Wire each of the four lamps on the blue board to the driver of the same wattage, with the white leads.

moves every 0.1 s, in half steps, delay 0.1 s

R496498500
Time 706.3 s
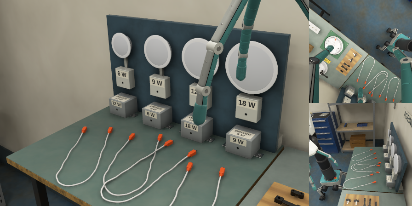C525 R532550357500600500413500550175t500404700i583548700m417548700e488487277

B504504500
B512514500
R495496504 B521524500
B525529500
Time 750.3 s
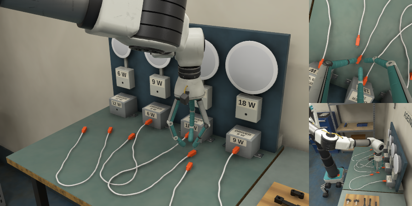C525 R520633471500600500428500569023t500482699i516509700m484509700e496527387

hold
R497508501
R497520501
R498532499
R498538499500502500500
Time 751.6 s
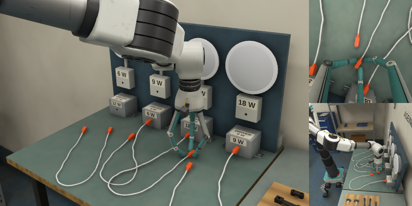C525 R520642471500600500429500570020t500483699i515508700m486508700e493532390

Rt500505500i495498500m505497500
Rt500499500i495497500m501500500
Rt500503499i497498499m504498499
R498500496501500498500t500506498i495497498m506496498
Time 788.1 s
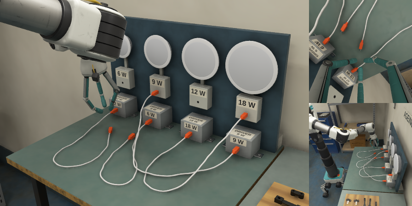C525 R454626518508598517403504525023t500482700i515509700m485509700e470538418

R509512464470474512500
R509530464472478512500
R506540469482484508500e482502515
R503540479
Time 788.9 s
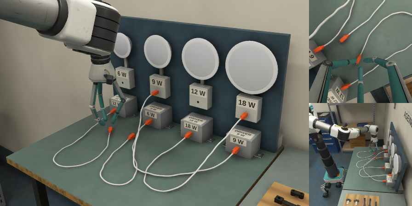C525 R455633511500600501401500510023t500482700i515509700m485509700e466538421

hold
hold
R499508497500496500500
R499518497498492499500
R499530497498486499500
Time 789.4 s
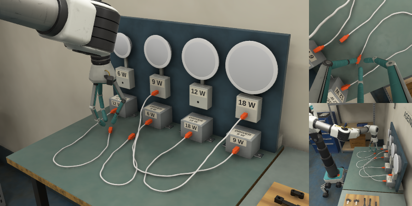C525 R456634510500600501400500509023t500482700i515509700m485509700e466538421

R501538498498484499500
R501536498500486500500
R499530497
R499518497
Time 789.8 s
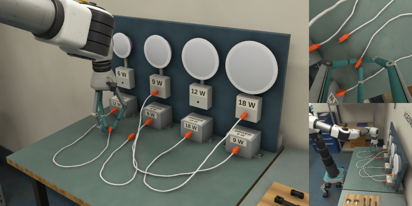C525 R456641510500600500400500501023t500482700i515509700m485509700e463540422

hold
hold
Rt500503500i497498500m502498500
Rt500505500i495497500m504497500
Rt500505500m504497500
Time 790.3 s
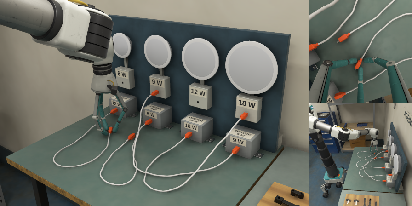C525 R456642510500600500400500500022t500482700i515509700m485509700e463541422

Rt500505500i495498500m505498500
Rt500500499i495497500m501500500
Rt500503499i497498499m504498499
R497500498503500499500t500506498i496497498m506496498
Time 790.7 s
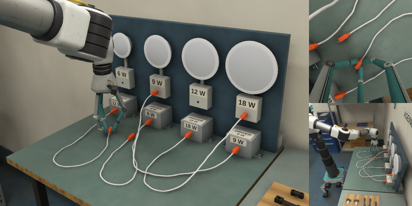C525 R456642510500600500400500500014t500485700i509506700m488508700e463541422

R499500495516500500500i497497498m505496498
R499500490531500499500
R499502486544500500500i497496499m502496499
R499502486551500500500
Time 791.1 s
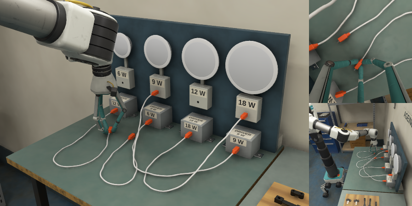C525 R456642510500600510400500501012t500486699i509506699m490507699e471543414

R497504485553500501500
R496506486553498501500i499496500
R495506488555498502500
R495508488555500502500i501496500m503496498
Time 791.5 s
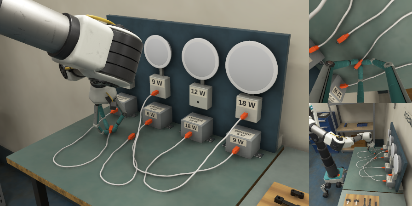C525 R456642510501593537400500500011t500486700i507506698m489506700e480550396

R495508488556500500500
R494508490551500500500
R493506492538498499500
hold
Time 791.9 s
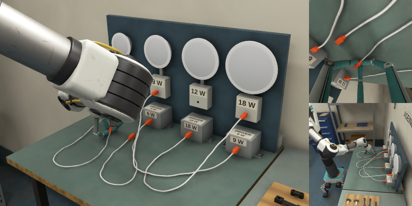C525 R456642510501581559400500501010t500486700i506505697m490506699e481557383

hold
R497502501504500500500
hold
hold
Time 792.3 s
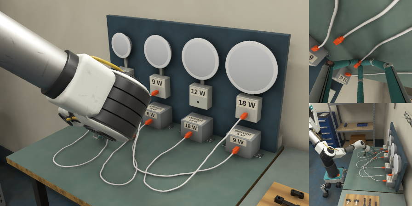C525 R456642509500575566400500500009t500485700i505505697m490505699e480560378

hold
hold
hold
R500486500t500513495i501494500m506493497
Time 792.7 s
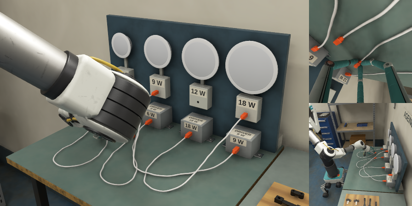C525 R456642509500575567400500500009t500485700i505505697m490505699e480560378

R503466499500502500500t500519493i493489497m514488494
R520436493496508500500t500523491i487485494m519485491
R541412485492516502500i486484492m517484491
R563398474485524505500t500518493i491486494m512487493
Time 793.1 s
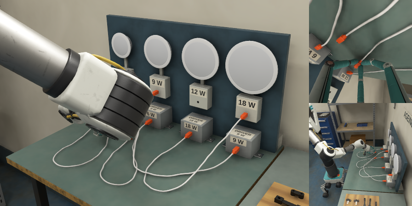C525 R458636509501575566400500503006t500487699i505505698m493505698e483557377

R578392469481530505500t500516495i496488497m507489496e555424493
R586390467478532506500
R593396464477534508500t500516494i496488497
R603422458477534508500t500519493
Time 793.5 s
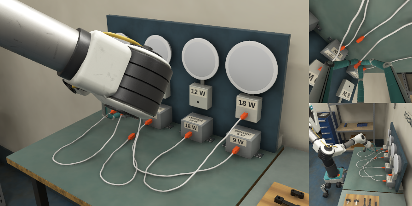C525 R471620504509581557402498519007t500486700i506504698m493505698e491545376

R615450453477536508500i496488497m506489496
R623478451478534506500t500518494
R630490451478536506500t500517494
R632500452478534506500m506488496
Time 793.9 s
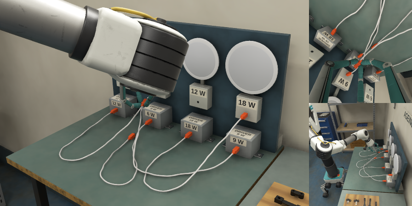C525 R491613496515588545407497538007t500486699i506504698m493505698e496537374

R632500456478534506500
R620502472481528505500
R605502494485522503500
R579500516490514501500e494486547
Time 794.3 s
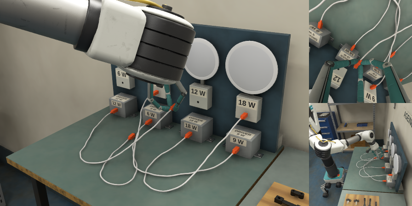C525 R512614489519593531416499554007t500486699i506504698m493504698e497534376

R554500527e491490548
R531498522
hold
R502496504
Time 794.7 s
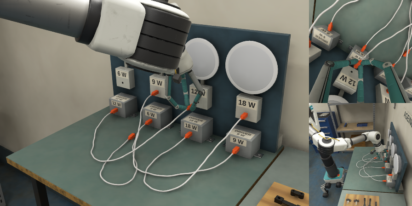C525 R522615492519594527418500557007t500486699i506504698m493504698e496533382

hold
Rt500518493i497488496m505488496
hold
hold
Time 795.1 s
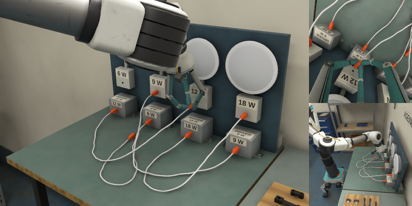C525 R522615492520594527418501557007t500486699i506504698m493504698e496533382

hold
R499498502503498499500
R501498505505494499500
R504498509506492497500
R504498509507490495500
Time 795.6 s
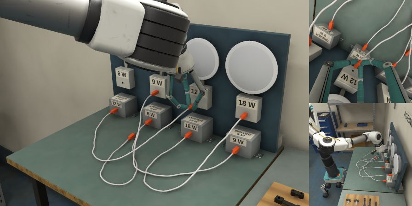C525 R522615493520594528418500557007t500486699i506504698m493504698e496533382

R504498509
R503498506
R503496506
R503494506
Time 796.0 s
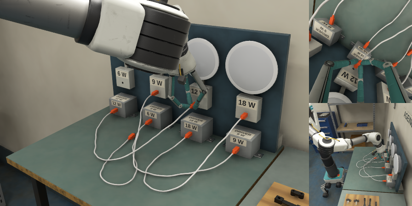C525 R523615495520593532415500553007t500486699i506504698m493504698e496533381

R501494505
R501494505
Rt500520493i494487496m507487496
Rt500522491i492485494m509485494
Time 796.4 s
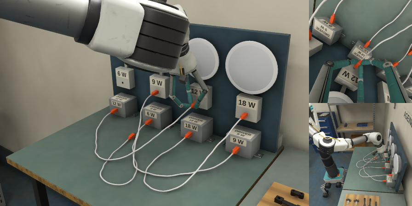C525 R524615495520593532415500553007t500486699i506504698m493504698e495533382

Rt500523490i489483493m511484493
Ri490483493m510484493
Ri491483494
Rm509483493
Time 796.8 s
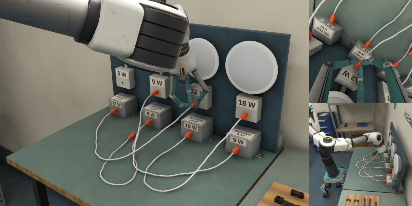C525 R524615495520593532415500553006t500486699i506504698m494504698e495533382

Rt500538482i478476486m521477486
R501494503t500547475i467471477m532471477
R501494505t500547474i467470476m533470476
R503494506t500542479i468469477
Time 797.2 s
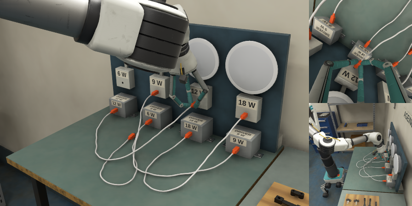C525 R524615495520593532415500553005t500488697i505504697m495505698e495533382

R504492509
R506492513
R508492514i469468477m531468477
R509490517
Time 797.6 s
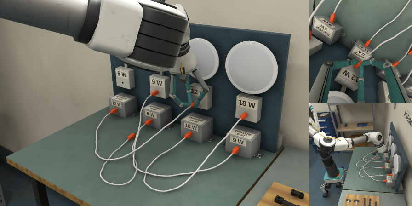C525 R524615496520593531415500553004t500487697i505504697m495505697e495533384

Ri469468477m529468477
hold
R502494508
R499494502
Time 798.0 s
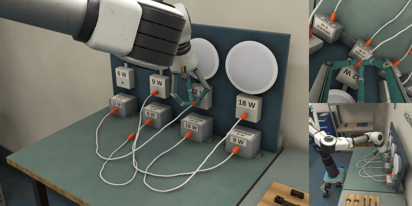C525 R525615497520593531415500553004t500487697i505504697m496505697e495533385

R495494497i470468477m528468478
R494496494
R492496493
Ri472468478m527468478
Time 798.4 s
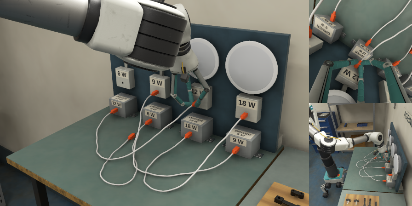C525 R525615497520593532415500553004t500487698i505504697m495504698e495533383

R494496494t500538482i477470483m523470482
Rt500542479i473468479m527468478
hold
hold
R497496498i474468480m527468479
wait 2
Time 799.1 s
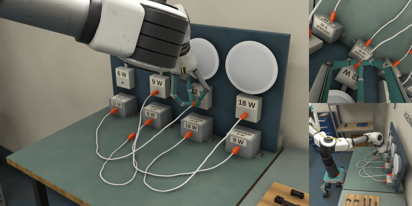C525 R525615497520593532415500553004t500486698i504503697m495504698e495533383

hold
R497496498
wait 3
R496496495505500496500t500531487i480478487m521478486
R493496492509500492500t500509497i495493497m506493497
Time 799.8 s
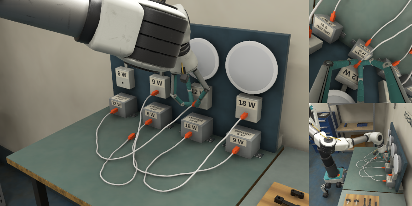C525 R525615497520592532415500553004t500486698i504503697m495504698e495533383

R493498489513500489500t500499500i501500500m499500500
R491498488513500489500t500499500i501500500m499500500
R489498487516500488500t500499500i502500500m499500500
R489494487516500488500t500499500i503501500m499500500
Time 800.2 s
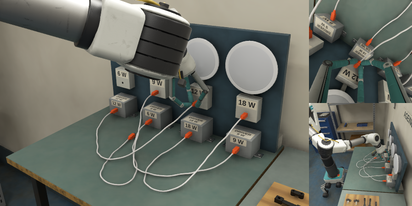C525 R524614496526588539415501553010t500483698i505505697m492506699e496535377

R486484485512500491500t500495500i508504501m494503500
R484472484508500493500t500493500i510505501m490505500
R474458478t500496501
R461450475497500501500t500501501i503501501m497501501
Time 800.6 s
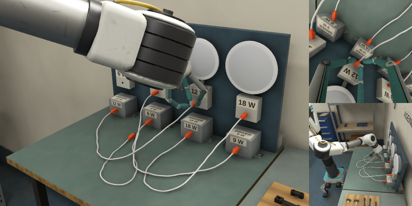C525 R522611493529585544415502553028t500477699i515509698m483510699e497536371

R433458484485498510500m501499501
R404476502474496517500t500500501i501501500m499500500
R384498521464494523500t500507498i491495497m509495497
R376514530457494526500t500502500i500500501m501500500
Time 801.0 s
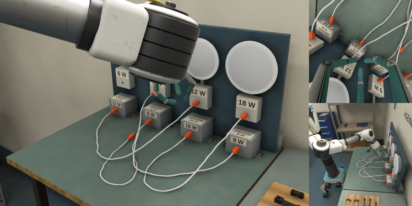C525 R509607492522591535414501552023t500480699i514509698m485509698e497533376

R374522534456494528500t500506499i495497499m506496499
R373528533456494528500t500498501i504502502m496502502e449494628
R377542533460494525500
R386562529465496521500i504502501
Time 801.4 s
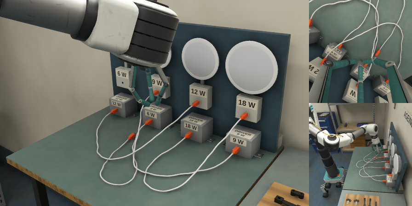C525 R491612495509598515413500549019t500483699i513508699m486508699e492533390

R408588523473498514500m499501500
R431600515483498509500
R457592507
R473572503
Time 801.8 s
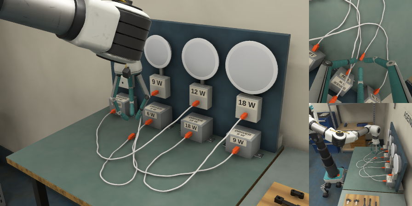C525 R476628499500600500412500547024t500481699i516509699m484509700e479539407

R486542501
R491520499
hold
R497500498
